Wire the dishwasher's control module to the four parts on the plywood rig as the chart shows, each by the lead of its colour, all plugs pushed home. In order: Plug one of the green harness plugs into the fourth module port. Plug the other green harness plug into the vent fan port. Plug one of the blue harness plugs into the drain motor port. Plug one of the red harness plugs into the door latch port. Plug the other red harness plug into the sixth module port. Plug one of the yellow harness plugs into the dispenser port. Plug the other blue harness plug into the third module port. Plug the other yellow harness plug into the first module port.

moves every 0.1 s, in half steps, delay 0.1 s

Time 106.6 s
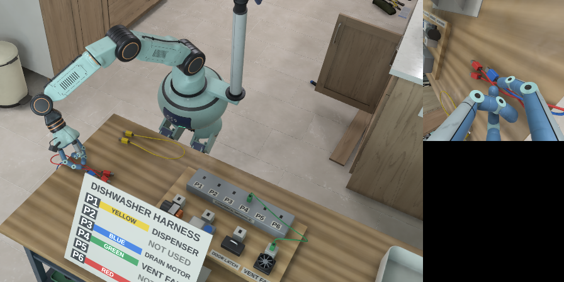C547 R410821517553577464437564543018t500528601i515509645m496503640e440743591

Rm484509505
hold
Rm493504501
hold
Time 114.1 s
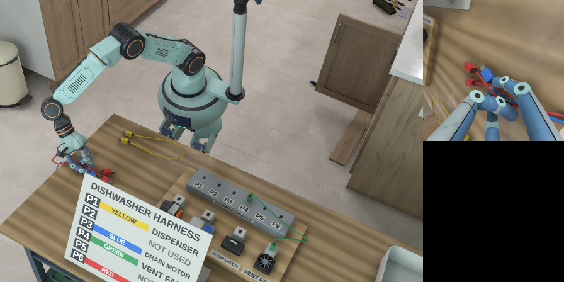C547 R415828516547581464436559549013t500528602i510500645m494499645e444740591

R508498497
R516496492
R525492487
R533490484
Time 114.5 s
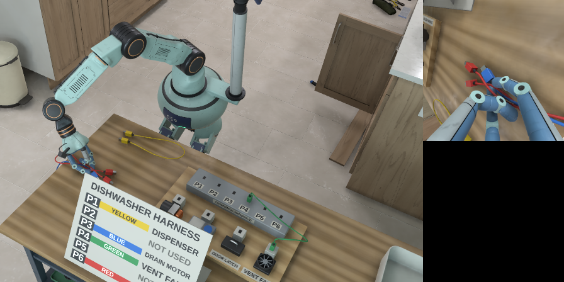C547 R417827515547581464436559549013t500528602i510500645m494499645e445739590

R542494481
R549498476
R555500475
R557500474
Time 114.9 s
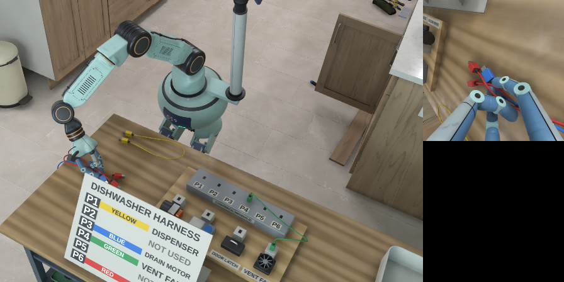C547 R426826510547581464436559549013t500528602i510500645m494499645e449736589

R558500473
R557498471
R556498472
R555500475
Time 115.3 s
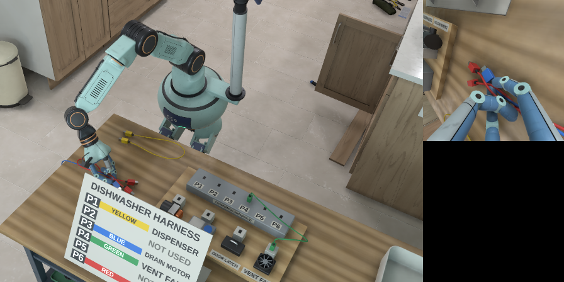C547 R439826504547581464436559549013t500528602i510500645m494499645e455734587

R550500478
R546500478
R536500482
R528500487
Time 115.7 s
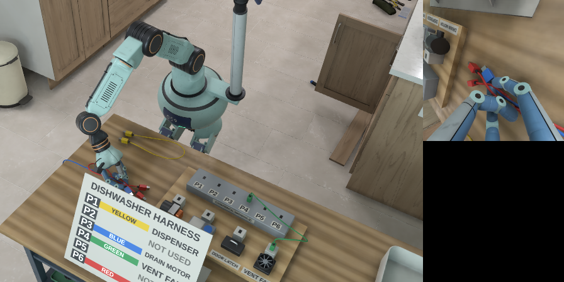C547 R450826499547581464436559549013t500528602i510500645m494499645e460732585

R513500494
hold
hold
hold
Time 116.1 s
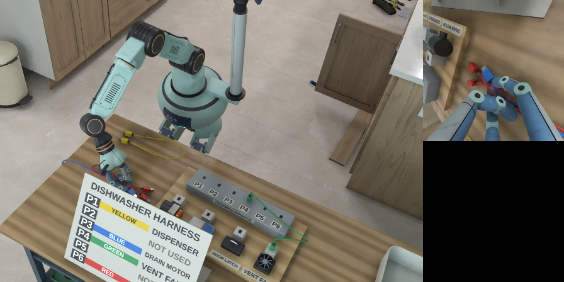C547 R452826498547581464436559549013t500528602i510500645m494499645e461732585

hold
hold
hold
hold
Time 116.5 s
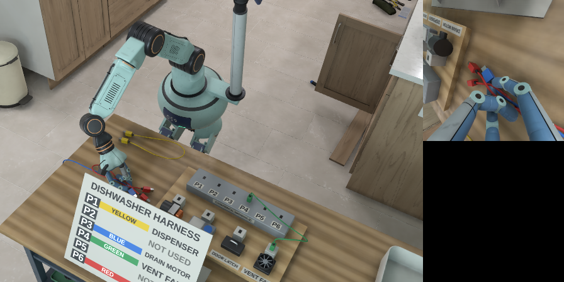C547 R452826498547581464436559549013t500528602i510500645m494499645e461732585

hold
hold
hold
hold
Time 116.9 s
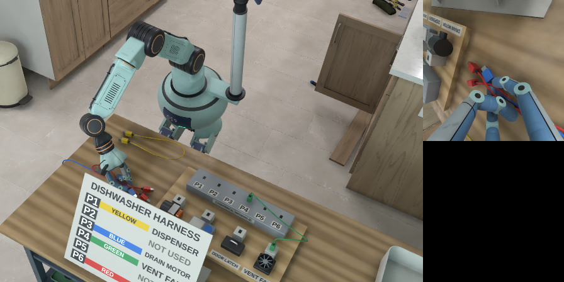C547 R452826498547581464436559549013t500528602i510500645m494499645e461732585

hold
hold
hold
hold
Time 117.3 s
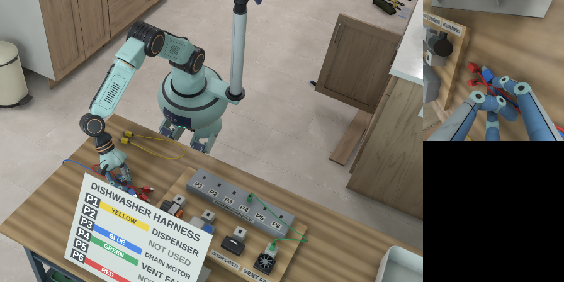C547 R452826498547581464436559549013t500528602i510500645m494499645e461732585

hold
hold
hold
hold
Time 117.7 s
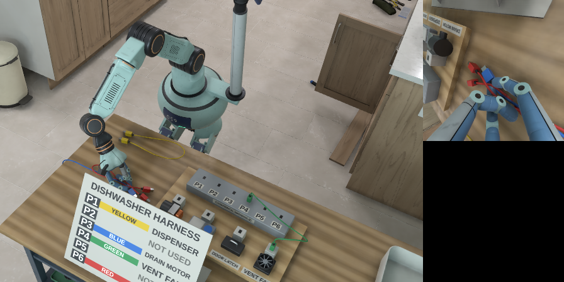C547 R452826498547581464436559549013t500528602i510500645m494499645e461732585

hold
hold
hold
hold
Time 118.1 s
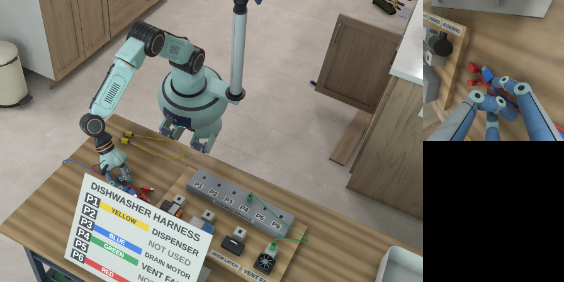C547 R452826498547581464436559549013t500528602i510500645m494499645e461732585

hold
hold
hold
hold
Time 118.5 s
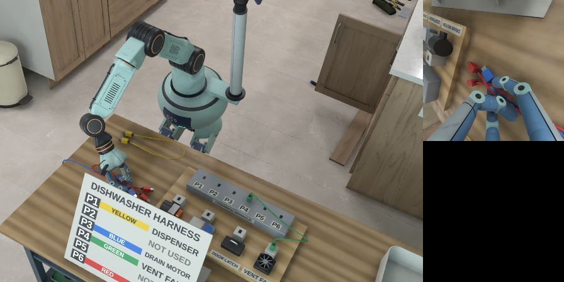C547 R452826498547581464436559549013t500528602i510500645m494499645e461732585

hold
hold
hold
hold
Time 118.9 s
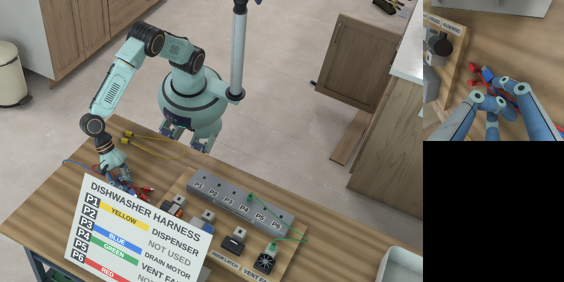C547 R452826498547581464436559549013t500528602i510500645m494499645e461732585

hold
hold
hold
hold
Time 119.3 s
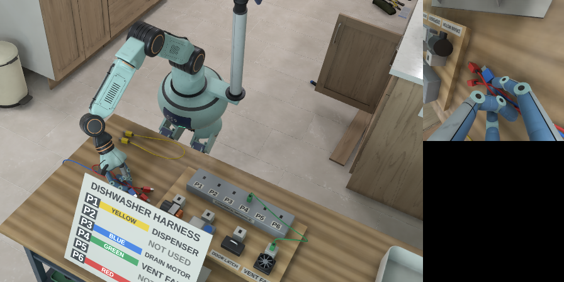C547 R452826498547581464436559549013t500528602i510500645m494499645e461732585

hold
hold
hold
hold
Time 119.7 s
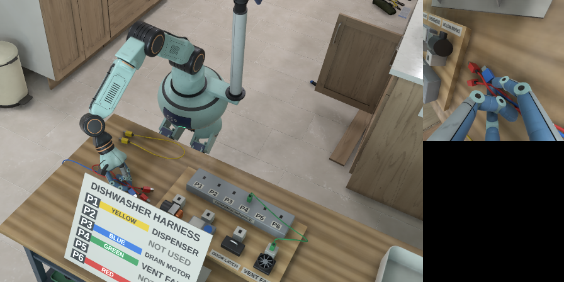C547 R452826498547581464436559549013t500528602i510500645m494499645e461732585

R508472495497498502500
R515442490495496503500
R521430489494496501500
R523430488496494498500
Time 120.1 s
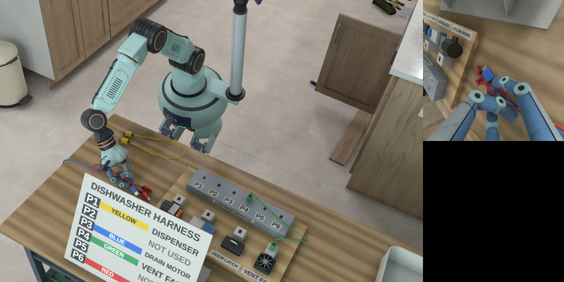C547 R454818496546580463434560546013t500528602i510500645m494499645e463729586

R528432485498492497500
R532434483501490497500
R536436482502490496500
R539440480504490495500
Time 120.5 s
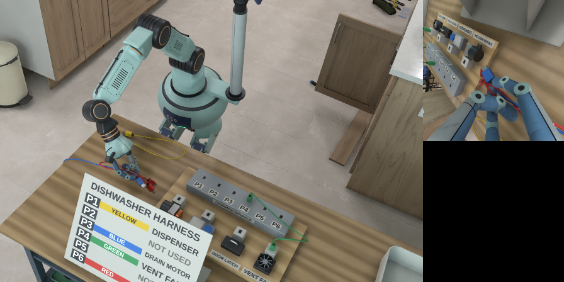C547 R461803493550579465432561541013t500528602i510500645m494499645e467726588

R544444477504488495500
R548450475505486497500
R552454474505486497500
R557460474505486497500
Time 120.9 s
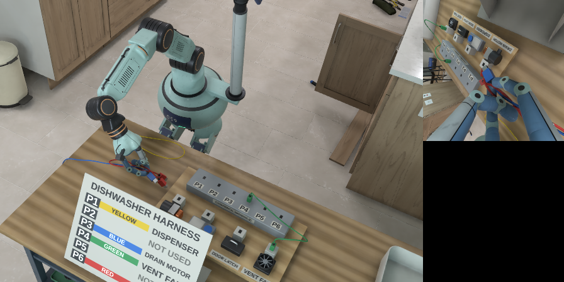C547 R471791488555579473430561537013t500528602i510500645m494499645e469728585

R560464472506486499500
R565472471507486500500
R565476471504486500500
R565478471503486501500
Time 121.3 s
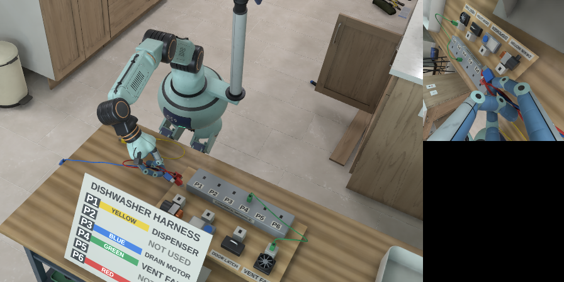C547 R484784483557580482427560533013t500528602i510500645m495499645e473734578

R569478471501486502500
R570482472498486501500
R564486474494488501500
R559488477494490501500
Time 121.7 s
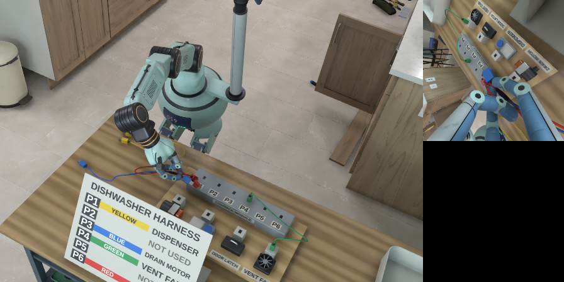C547 R499780477557581488423558525013t500528602i510500645m495499645e479743569

R548490482493492500500
R535492485492494498500
R519494493
R505498497
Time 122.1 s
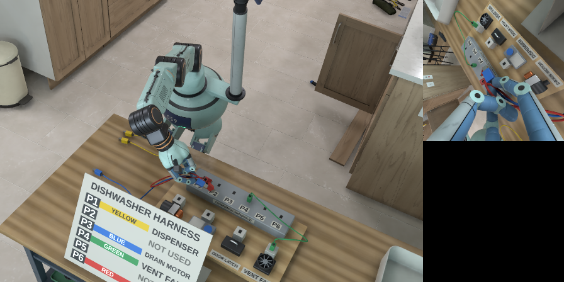C547 R509778473558581487421559517013t500528602i510500645m495499645e484749564

hold
hold
hold
hold
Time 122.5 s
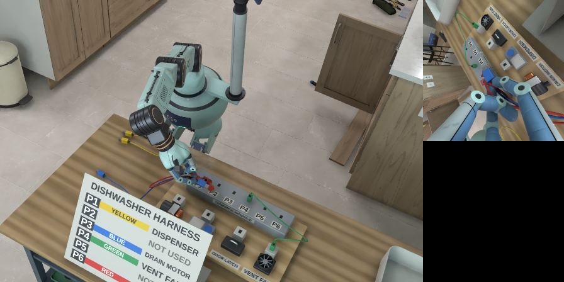C547 R509778473558581487421559517013t500528602i510500645m495499645e484750564

hold
hold
hold
hold
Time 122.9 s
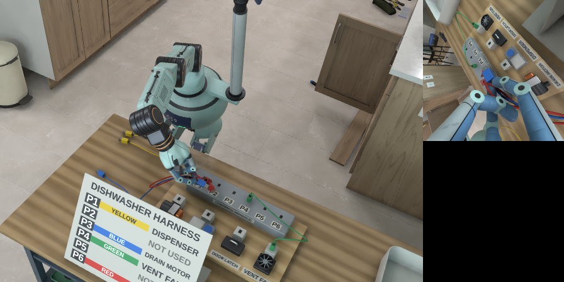C547 R509778473558580487421559517013t500528602i510500645m495499645e484750564

hold
R480496524507502500500
R458494550514502503500
R446490565506490510500
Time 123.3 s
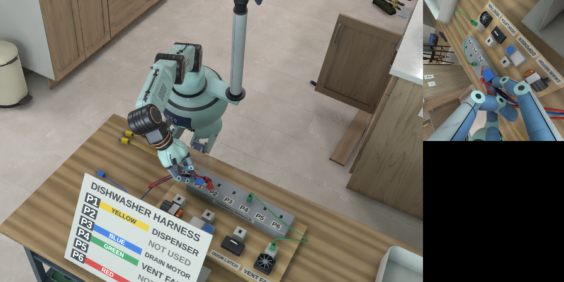C547 R506778476558581489421558520013t500528602i510500645m495499645e483747566

R448494564496476519500
R448496564488464526500
R447496562485456528500
R446500557483448530500
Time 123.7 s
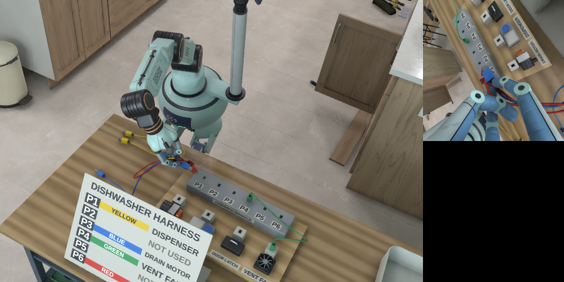C547 R494777490546589496411546501013t500528602i510500646m495499645e481733576

R447504555484442531500
R449506551487438532500
R450508545489436531500
R450510541492434529500
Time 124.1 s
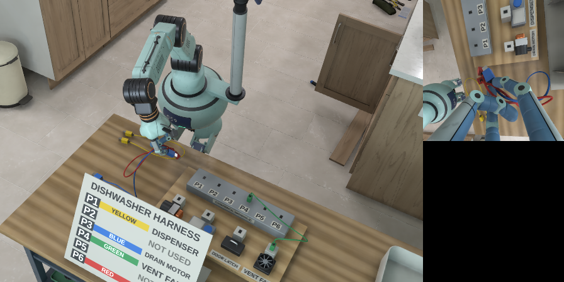C547 R482778502526596500413524458013t500528602i510500646m495499644e481723586

R452512540498434527500
R451516535503432527500
R452520533504432526500
R453524530509432522500
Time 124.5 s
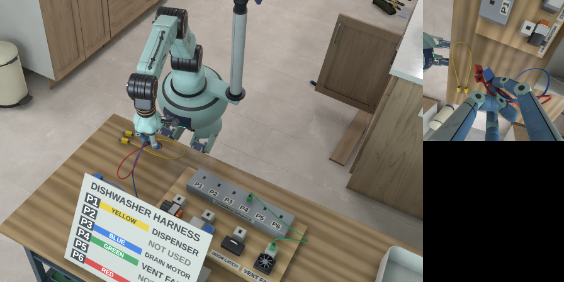C547 R471782511505600507441508420013t500528602i510500646m496499644e482719591

R453524530513432520500
R452526528517434520500
R452528528521434518500
R450534526524434516500
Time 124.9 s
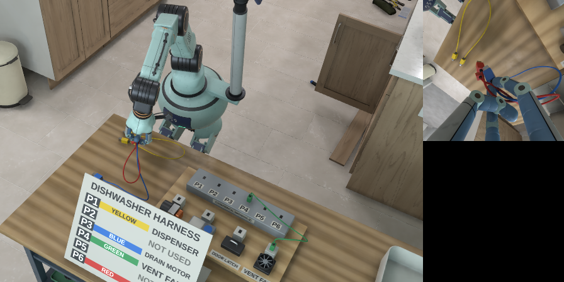C547 R459787518485598514486512402013t500528602i510500646m496498644e483717594

R450538526527436514500
R451544524532440510500
R452554521536442508500
R461566517536448505500
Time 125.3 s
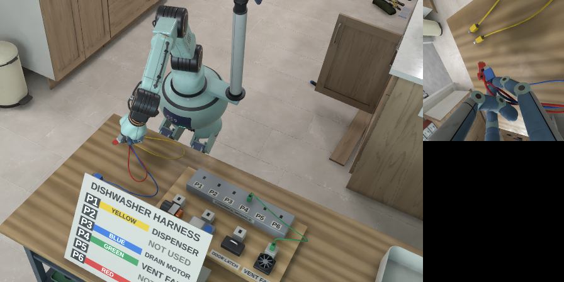C547 R448796523468592524529534410012t500528602i510500646m496498644e482718592

R475574513535456504500
R494580509529472501500
R508582509522488498500
R517576508518496496500
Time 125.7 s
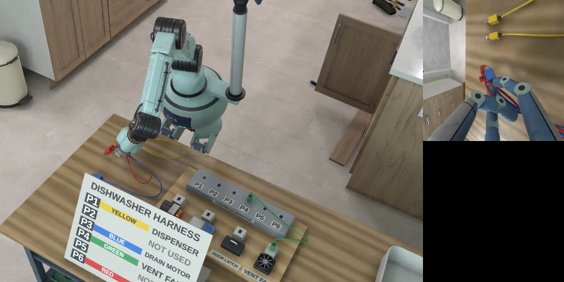C547 R444812526459584535551553432012t500528602i511501646m496498644e482724585

R523568507515496498500
R524556504511496498500
R518540503508496497500
R510522501
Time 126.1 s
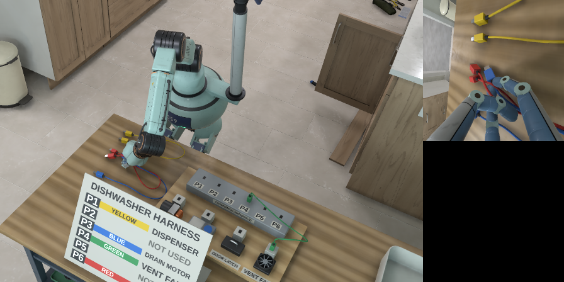C547 R448826528460581542554559440012t500528602i511501646m496498644e482732577

R503506501502500499500
hold
R500500500
hold
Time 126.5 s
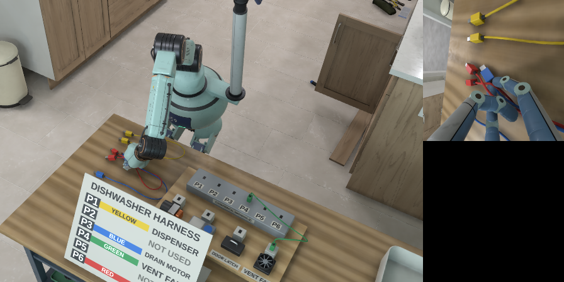C547 R449828528460581544555559441013t500528602i511501646m496498644e482734575

hold
hold
Ri509505499m489506501
Rm491505500
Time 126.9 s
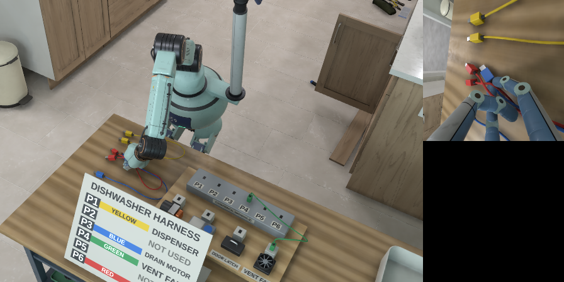C547 R449828528460581544555559441013t500528602i511501646m496498644e482734575

Ri509505499m491505500
Ri510507500m489508501
Rt500500499i507508501m487510503
Ri504507501
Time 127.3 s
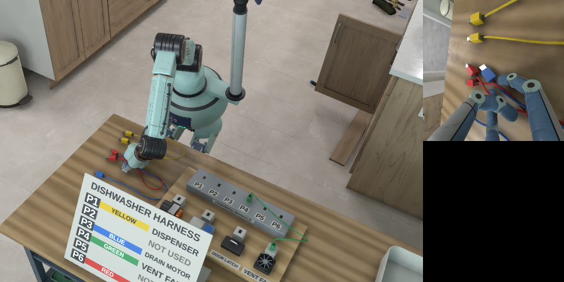C547 R449828528460581543555559441028t500528602i521507645m485505644e482734575

Rt500500499i501504502m494506503
Rm498503501
Ri499501501
Rt500500501i499502501m499503500
Ri499503501m499504500
Ri499504501m499505501
R500498500i500505501
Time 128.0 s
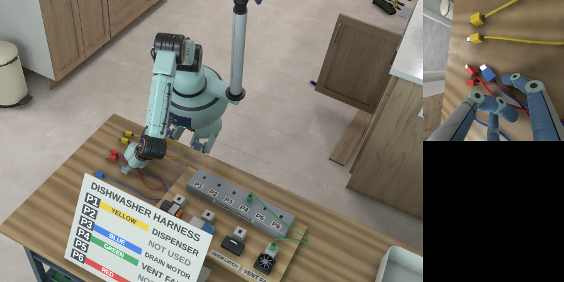C547 R449827528460581544555559441037t500528602i523512647m477513646e482734575

R500478500496500500500i500505500
R499458503492498503500m499502502
R492454510496492505500i501499499m500498500
R483464518501486506500i501497499
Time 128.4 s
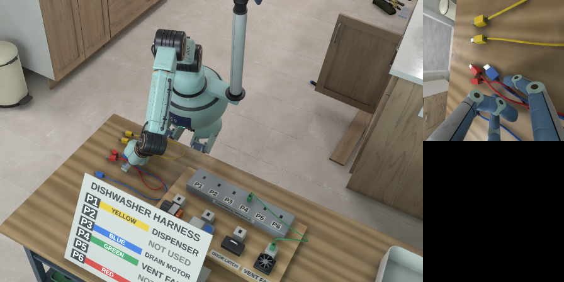C547 R449823528459582541555558439041t500528602i522517647m476517647e483730578

R480482517504486507500m501497499
Ri500498500
hold
R500500500503500501500
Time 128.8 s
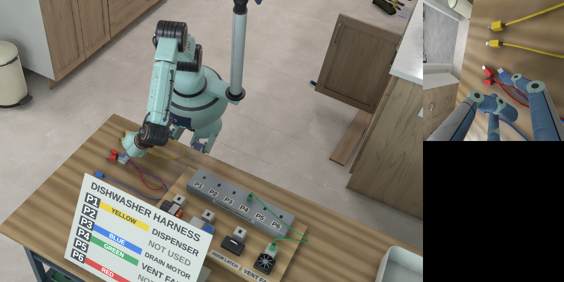C547 R446818531453579538557561445039t500528602i523514646m477514647e483726582

hold
R500500500500500500500
hold
hold
R493502507504496502500
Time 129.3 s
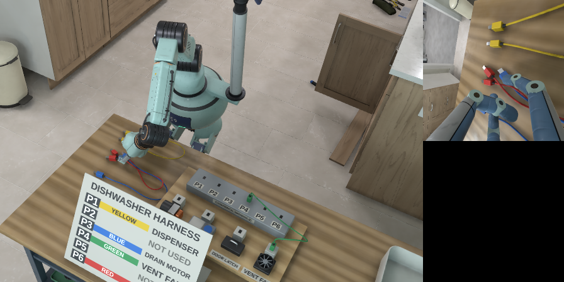C547 R446818531452579539557561445038t500528602i523514646m477514647e483726582

R483506515510488505500
R483514515510488505500
R492522510508492502500
R498518504506496501500
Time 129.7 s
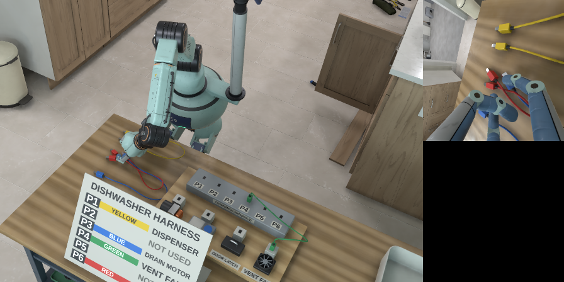C547 R443819534448576540558566452038t500528602i523514646m477514647e483727582

hold
hold
Ri497498500m503498499
Ri492495500m508495499
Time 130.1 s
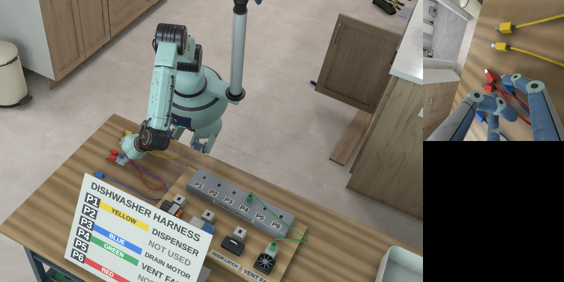C547 R443822534447574541559567455038t500528602i523514646m477514647e483728581

Rm508495500
hold
hold
hold
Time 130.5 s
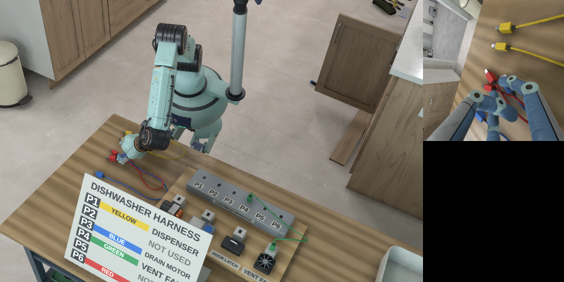C547 R443822534447574541559567455027t500528602i516509647m484509647e483728581

hold
hold
hold
R498486501487516499500
R498474501473534495500
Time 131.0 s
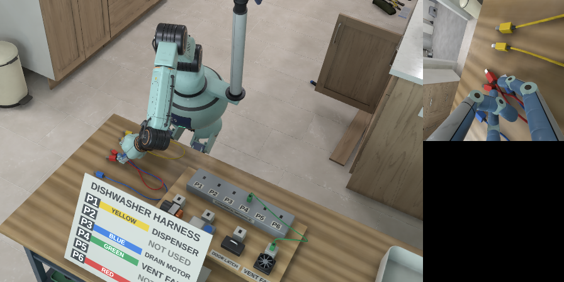C547 R443822534447574541559567455026t500528602i515509646m485509647e483728581

R494472501465550494500
R492476503461560491500
R489482505463566490500
R485488510468570490500
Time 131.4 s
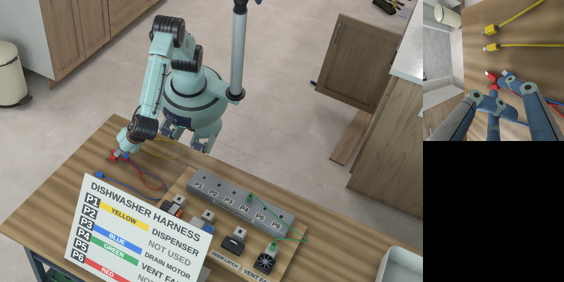C547 R442817534464586537540550423026t500528602i515509646m485508647e480723587

R483494511470572490500
R483498511473572491500
R483498511476572489500
R483498511480574487500
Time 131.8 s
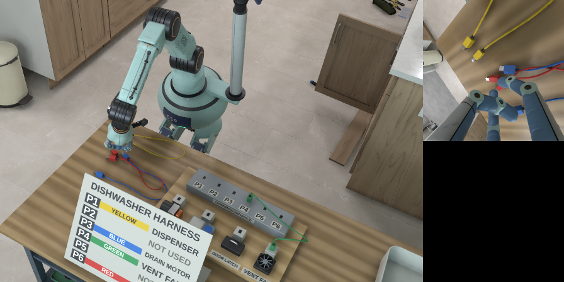C547 R440815536488595529495528404026t500528602i515509646m485508647e474720592

R483500511483574487500
R483500511484576486500
R485500510488574484500
R485500510489574483500
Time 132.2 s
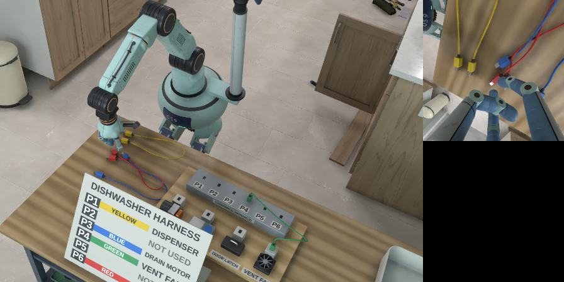C547 R437815538511598515445519418026t500528602i515509646m485508647e470718597

R486500511492574484500
R486500511494574483500
R486502511494576480500
R484500512496574479500
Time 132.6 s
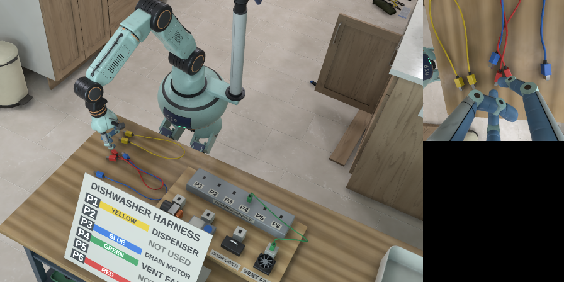C547 R434815540527596498412524458026t500528602i515509646m485508647e466717602

R484500512498574478500
R487504513498574475500
R489510509500570474500
R493514507504568472500
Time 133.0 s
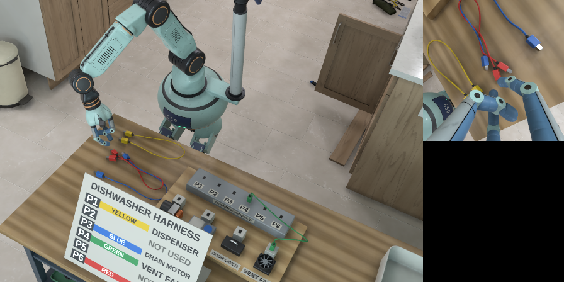C547 R431815542537590477409540510026t500528602i515509646m485508647e463715607

R496518505504560472500
R498520504504550476500
R498520501504538481500
R500520500505526485500
